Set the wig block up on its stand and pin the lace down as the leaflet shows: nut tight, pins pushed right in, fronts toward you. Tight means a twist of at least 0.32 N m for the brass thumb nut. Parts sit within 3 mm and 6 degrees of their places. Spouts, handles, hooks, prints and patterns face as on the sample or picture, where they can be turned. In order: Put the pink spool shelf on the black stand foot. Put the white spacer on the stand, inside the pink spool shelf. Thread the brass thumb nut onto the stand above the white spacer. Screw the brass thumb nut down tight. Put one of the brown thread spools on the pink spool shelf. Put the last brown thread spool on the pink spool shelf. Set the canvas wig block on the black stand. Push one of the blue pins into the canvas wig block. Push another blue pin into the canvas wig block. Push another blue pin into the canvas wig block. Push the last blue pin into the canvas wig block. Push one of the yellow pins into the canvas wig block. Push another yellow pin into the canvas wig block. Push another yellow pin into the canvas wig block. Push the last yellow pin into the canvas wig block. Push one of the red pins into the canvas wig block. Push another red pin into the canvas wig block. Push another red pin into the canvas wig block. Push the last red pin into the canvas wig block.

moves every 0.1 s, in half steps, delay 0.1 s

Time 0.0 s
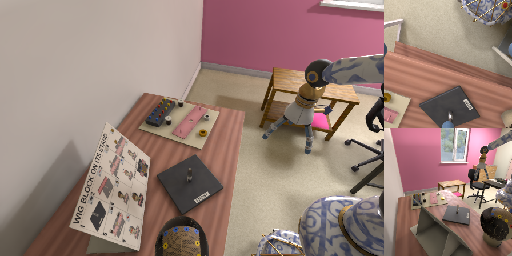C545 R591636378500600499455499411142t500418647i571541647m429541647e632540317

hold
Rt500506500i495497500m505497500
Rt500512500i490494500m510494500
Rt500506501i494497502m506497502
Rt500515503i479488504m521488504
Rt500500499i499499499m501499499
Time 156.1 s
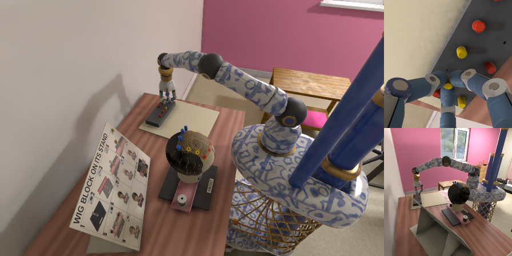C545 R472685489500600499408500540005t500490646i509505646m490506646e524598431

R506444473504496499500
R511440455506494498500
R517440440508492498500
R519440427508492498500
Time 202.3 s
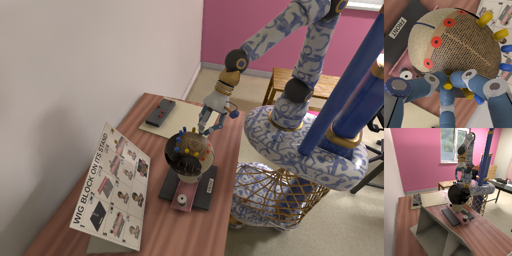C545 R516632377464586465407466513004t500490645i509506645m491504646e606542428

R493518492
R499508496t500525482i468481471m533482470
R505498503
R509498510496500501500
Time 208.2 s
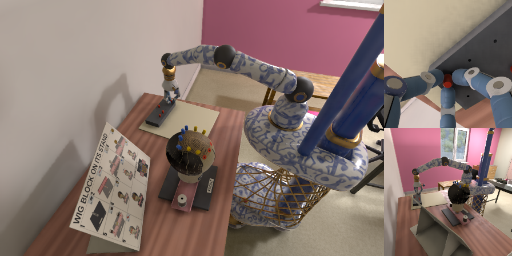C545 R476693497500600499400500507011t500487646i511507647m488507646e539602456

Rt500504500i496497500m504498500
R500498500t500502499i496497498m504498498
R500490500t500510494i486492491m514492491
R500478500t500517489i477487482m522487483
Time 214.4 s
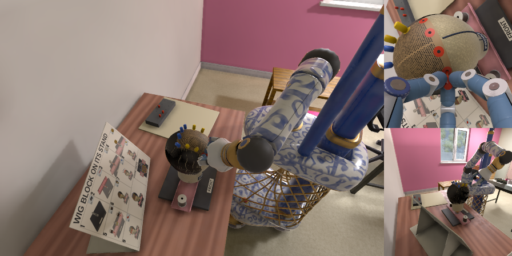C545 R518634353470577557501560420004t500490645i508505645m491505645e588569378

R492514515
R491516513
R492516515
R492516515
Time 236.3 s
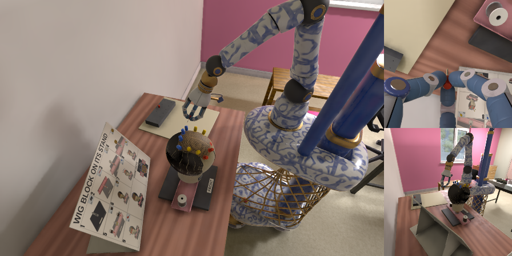C545 R508649415464593498470486406005t500489645i508505646m490505646e597544426

R566442434500500515500
R565442432500500515500
R562444429498500513500
R554450423498500513500
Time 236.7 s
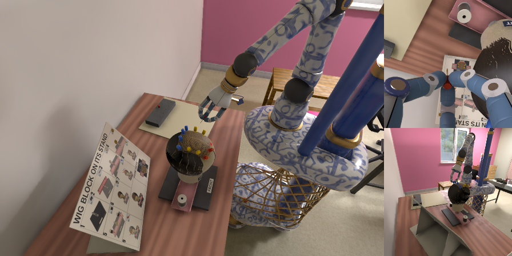C545 R521637402454589498472483406005t500489645i508505646m490505646e612542432

R546456415500500513500
R537464407500500513500
R528472406500500513500
R518484415499500511500
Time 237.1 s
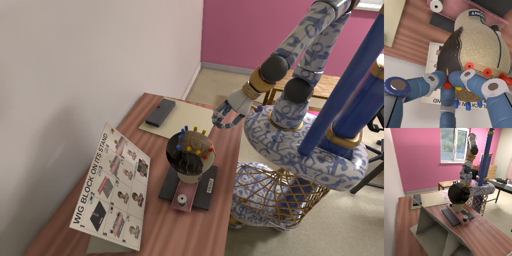C545 R531628380444583498474480406005t500489645i508505646m490505646e618542434

R510494428498500509500t500516491i479487485m522489485
R499502456497500505500t500514492i482488487m520490487
R496506478499500502500t500513493i484489489m518491489
R496504493
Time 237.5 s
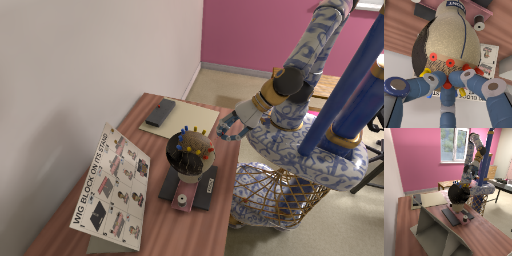C545 R531627370440580497474478406005t500489646i509505646m490505646e614542429

hold
hold
hold
R498504501
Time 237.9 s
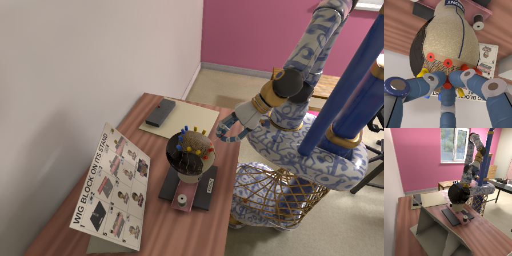C545 R531628369440580497475478406005t500489646i509505646m490506646e614542429

R494508500
R491512498
R491514498
R494512500
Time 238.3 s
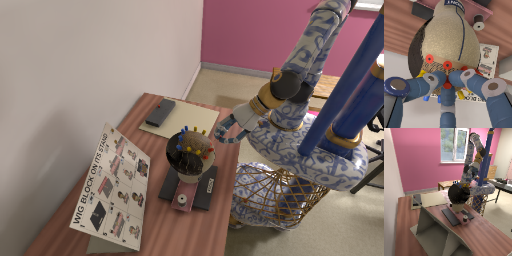C545 R530630369440580497475478406005t500489646i509505646m490506646e613542428

R494508500
hold
hold
hold
R496500501499500498500t500517490i478487484m523488484
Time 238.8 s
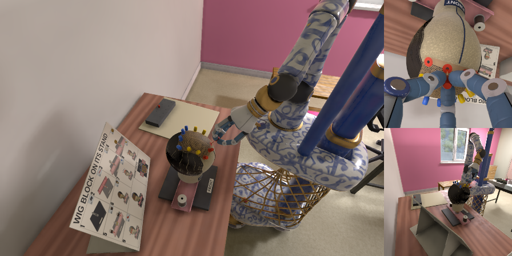C545 R528631369440580497475478406005t500489646i509505646m490506646e611542426

R492502500t500518489i477486482m524487482
R487502500501500496500
R485502498502500493500t500519488i475485480m525486480
R485504498t500522486i472483477m528485477
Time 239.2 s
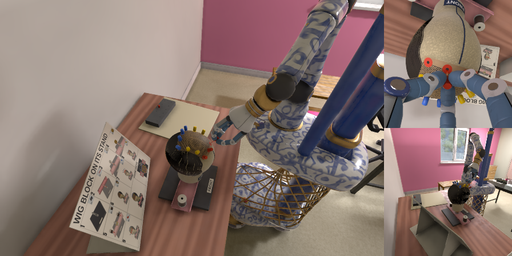C545 R527631369442581497474478406005t500489645i508505646m491505645e610542426

R485508500501500496500t500524484i470482473m530483474
R485512500t500525483i468481471m531482473
R485516500
R485518500
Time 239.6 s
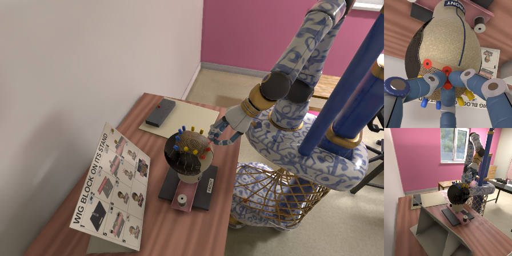C545 R525632369444583498474480406004t500490645i508505646m491505645e608543424

R485520500
R484520501
R484520503
R486518502
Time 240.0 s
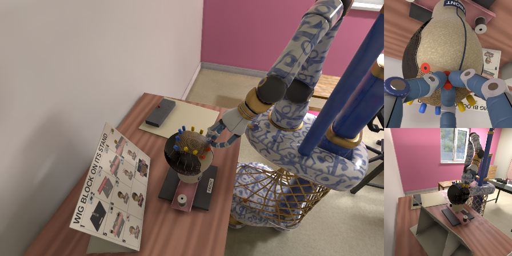C545 R523635368444583498474480406004t500490645i508505646m491505645e605543422

R488516502
R494506502
R503498503500502500500
R511500503499502504500
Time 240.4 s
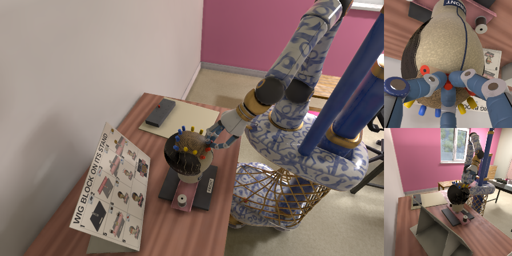C545 R523635368444583498474480406004t500490645i508505646m491506645e605543422

R518502503498500509500
R515502502t500520488i473484478m526485480
hold
Rt500523485i470483474m529483476
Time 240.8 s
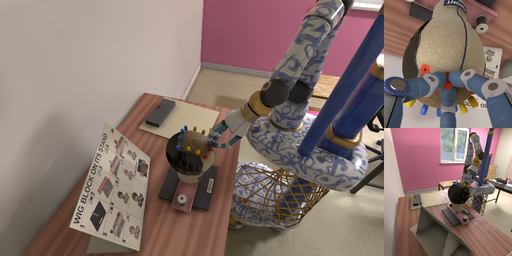C545 R525636369441580498474478406004t500490645i508505646m491506645e608543424

Rt500525483i468481470m531482472
Rt500524484i469482472m530483474
R501498502495494497500t500525483i468481470m531482472
R499498504489490497500
hold
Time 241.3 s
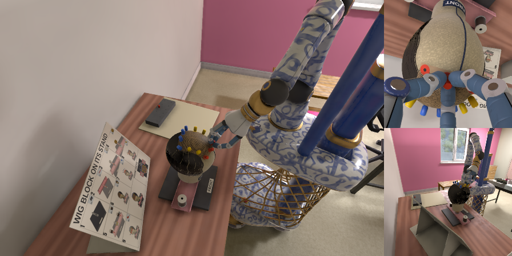C545 R525636369442581494476476406004t500490645i508505646m491505645e609542425

Rt500523485i470483474m529483476
Rt500524484i469482472m530483474
Rt500519488i474485480m525486481
Rt500514492i481489487m518490488
Rt500505498i493496497m507496497
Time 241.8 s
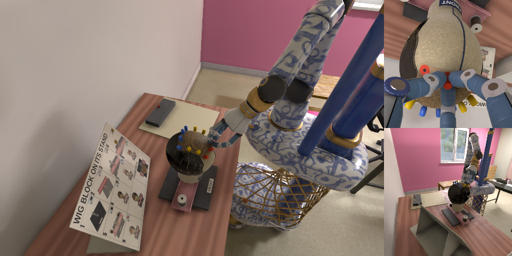C545 R525636369442581491478474406005t500489645i509505646m491506645e609542426

R500498500t500499500i500500499m499500500
Rt500499500i501500500m499500500
Rt500499499i501501499m499501499
Rt500498499i501501499m499501499
Rt500495500i505503500m496502500
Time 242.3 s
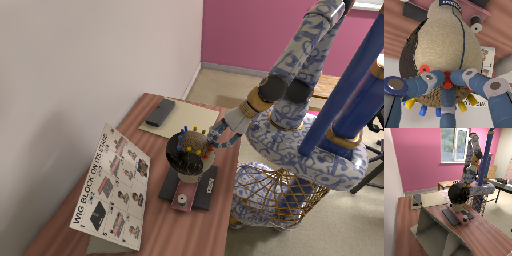C545 R525636369442581491478474406010t500487645i511506647m488507646e609542426

Rt500494501i506503500m496503501
R502498501t500496501m496502501
R506492500
R511486503
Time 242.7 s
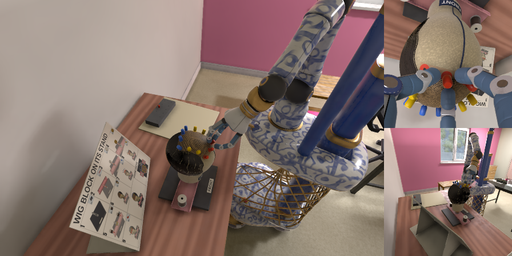C545 R525635369442581491478474406021t500481646i516509646m484509646e610542426

R514486512499500498500
R512492528499500496500
R509500552500502494500
R507508571500504492500
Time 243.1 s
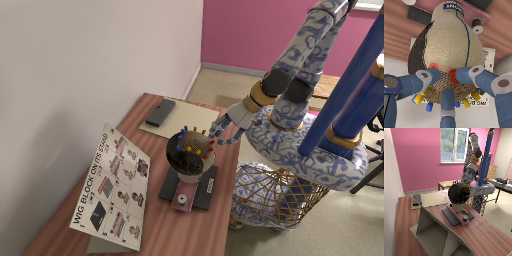C545 R528633374444582491477474406021t500481646i517509646m484509646e613542429

R499516588501504489500
R488522598501502489500
R472528596501502489500
R460534589502504487500
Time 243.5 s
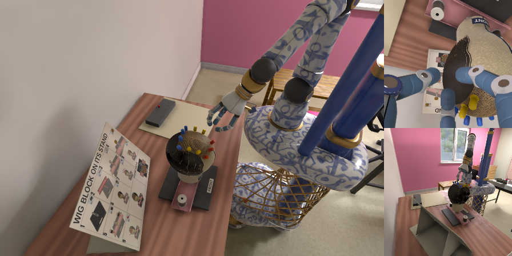C545 R526638396450586492473476407022t500481646i517509646m484509646e618542435

R448538584502504487500
R443540580503504489500
R439540577501504489500
R436542573501504489500e419516466
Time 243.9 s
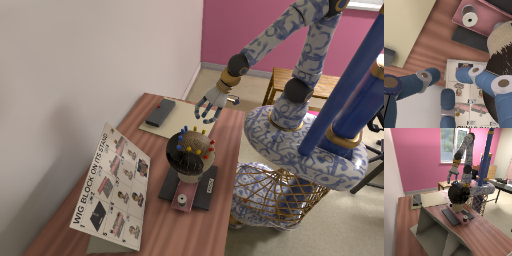C545 R514647413459591494468479408022t500481646i517509646m484509646e605543430

R432544573503502489500
R433544570503502489500
R436544571501504489500
R438542571501504489500
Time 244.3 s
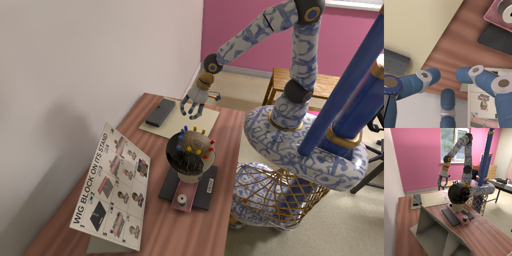C545 R501656427467594495464482408022t500481646i517509646m484509646e590547426

R438542571503502489500
R438542573503504489500
R439544575501504489500
R439544575502504491500e421562522
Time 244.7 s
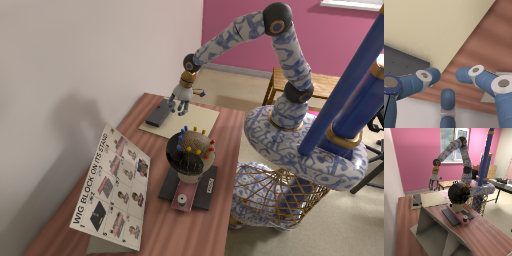C545 R487665443476597497461487409022t500481646i517509646m484509646e570556428

R439542577503504491500
R441540576503504489500
R444542579502504491500
R445542581502504491500
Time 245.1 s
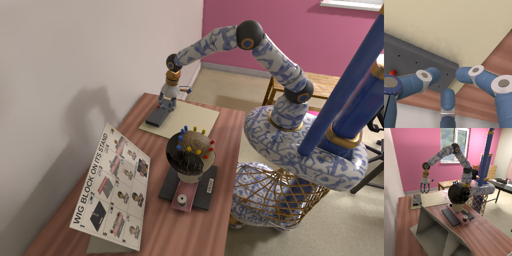C545 R474675460484599498457491410022t500481646i517509646m484509646e553571435

R447540581503504491500
R448540578503504491500
R455534572502502493500
R464530561503502495500
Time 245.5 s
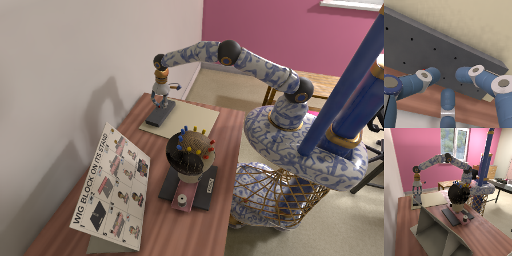C545 R462685479494600500454497411022t500481646i517509646m484509646e539599450

R478528538501502498500
R487528519
R494524508
R497520503
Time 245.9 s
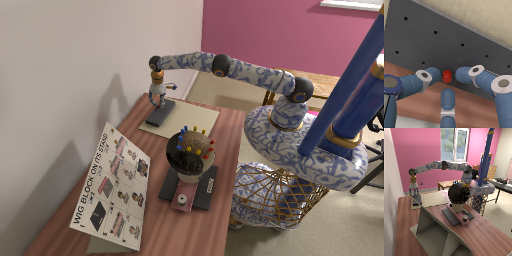C545 R459691485495600500454498411022t500481646i517509646m484509646e537613455

hold
R499502498
hold
R500500500
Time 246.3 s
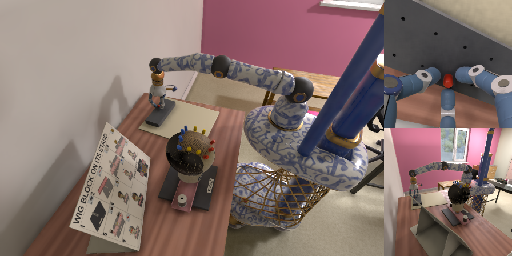C545 R459693485495600500454498411022t500481646i517509646m484509646e537613455

hold
R500500500
R499498498
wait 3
Rt500504500i496498500m504498500
hold
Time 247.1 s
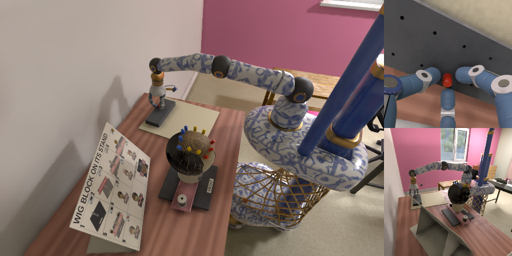C545 R459692485495600500454498411022t500481646i517509646m484509646e537613455

Rt500504500i496498500m504498500
Rt500504500i496498500m504498500
Rt500504500i496498500m504498500
Rt500504500i496498500m504498500
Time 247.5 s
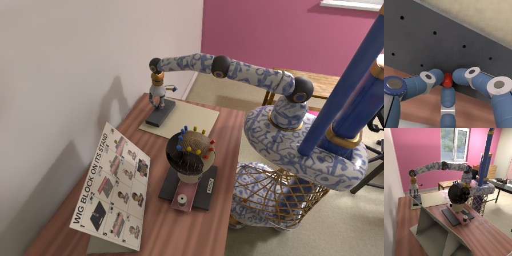C545 R459692485495600500454498411011t500487646i512507647m488507647e537613455

Rt500499500i499500499m501499499
Rt500507496i490494494m510494494
R500492500t500515491i481489486m519489486
R502480499t500520488i475485481m525486481
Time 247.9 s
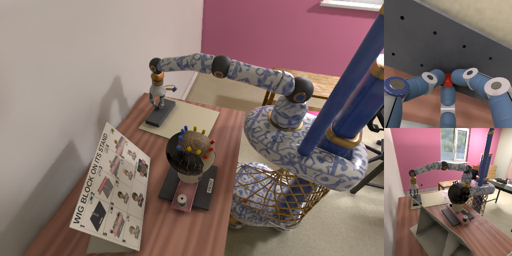C545 R459692485495600500454498411008t500487646i511506646m490506646e537613455

R502466499i476486482
R503460495500502500500m523487483
R511464482499508502500m522486483
R523472466495512506500e513420459
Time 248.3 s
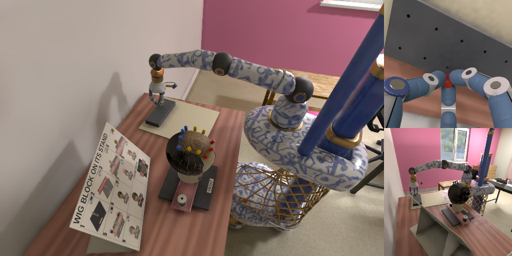C545 R459686484494600500453498412005t500489645i510504645m492506645e537609455

R536470447493518506500e526402448
R546464436492524509500e537392449
R553458428488526510500e548394450
R559458426488526510500
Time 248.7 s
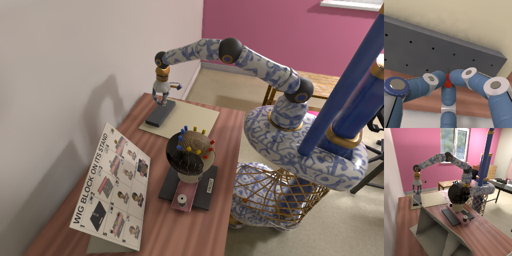C545 R467678472487599496440489421005t500489645i510504645m492505645e545582442

R561456425486528510500i475488483m521485484
R562456427486528508500
R564456429484528509500
R566454428484528509500
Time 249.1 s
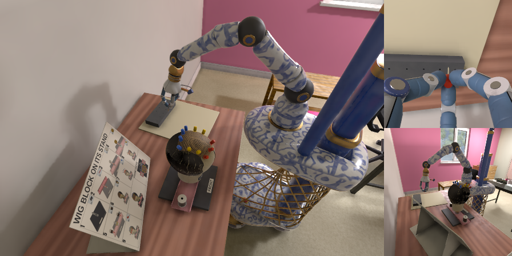C545 R479670458479597491428478434005t500489645i510505645m492505645e557567436

R565452430481526508500
R565452430481526508500
R565452430481526508500
R565454430479526506500
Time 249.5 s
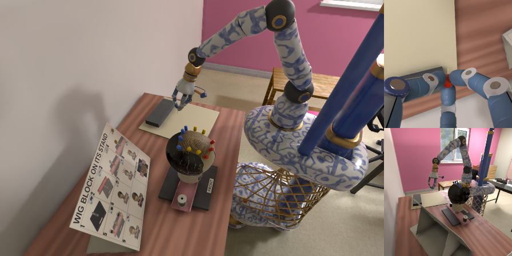C545 R492659442468594485418465454005t500489645i510505645m492505645e575553432

R562454429479526506500
R560454428479526506500
R557456425478524504500
R556458423476524505500
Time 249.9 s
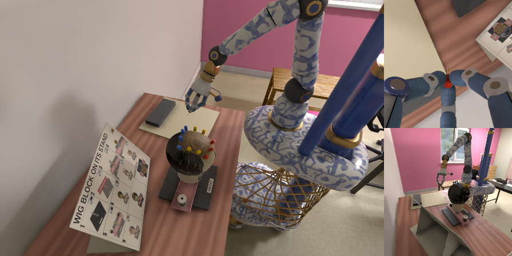C545 R506649426459589479414455477005t500489645i510505645m492505645e596544432

R554460421476524505500
R551462418478522504500i475489483m520485484
R548462417478522504500
R547462415476522503500
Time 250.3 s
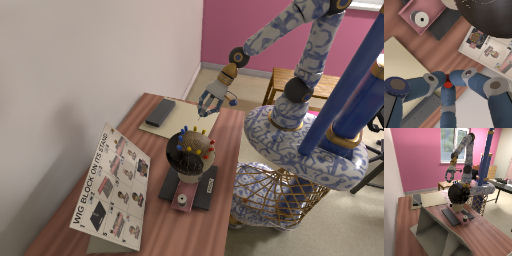C545 R518640409451583473414449501005t500489645i510505645m492505645e615541435

R544466416476522503500
R538470420476520503500
R531474430480516502500
R524482447484512501500
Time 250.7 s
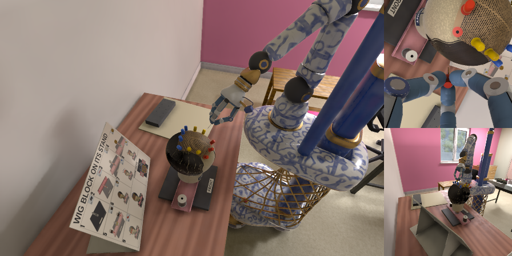C545 R528632389443576468418449526005t500489645i510505645m492505645e629542435

R511492466490506501500
R500500479494502500500
hold
hold
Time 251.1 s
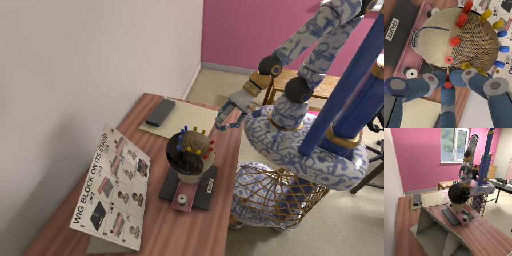C545 R530631382441573466419451533005t500489645i510505645m492505645e630542433

hold
hold
R496504499
R493506498498498501500
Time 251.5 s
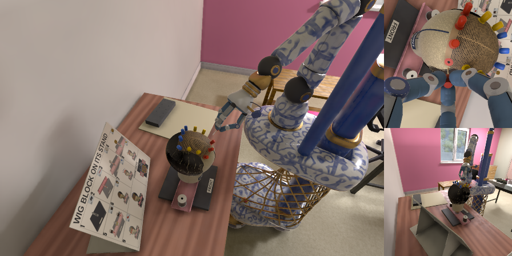C545 R530631382441573465419451533005t500489645i510505645m492505645e629542434

R488510495496496499500
R488512495
R491510497498498501500
R495508497t501519488i475489482m520484484
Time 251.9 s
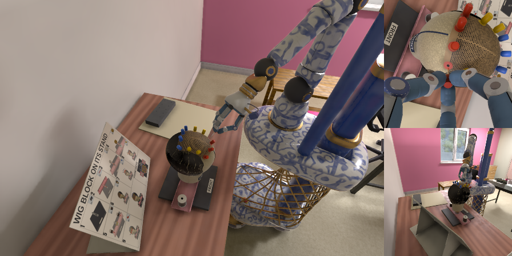C545 R528633381443573463418452533005t500489645i510505645m492505645e624542435

R498504499
hold
R500500500
hold
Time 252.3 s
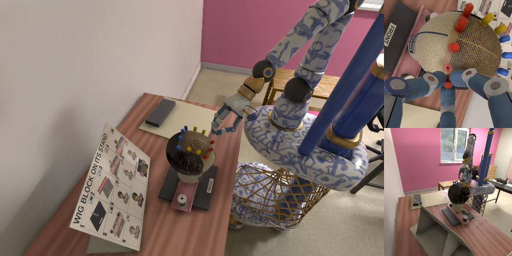C545 R527634380442572462418452532005t500489645i510505645m491505645e622542436

hold
R495500497501500498500t501522486i472486478m524482480
R490500495t501525483i468484473m527480475
R488500493503500495500t501526482m528480474
